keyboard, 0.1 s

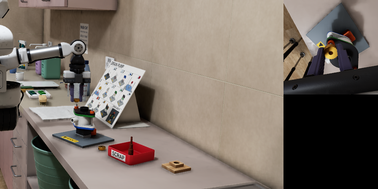R -263 354 1770, 1 100 0, 94 0 34, 26. Base. Camera 1434, 1 18 98, 100 -6 0

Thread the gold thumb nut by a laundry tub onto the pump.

> f3 x26
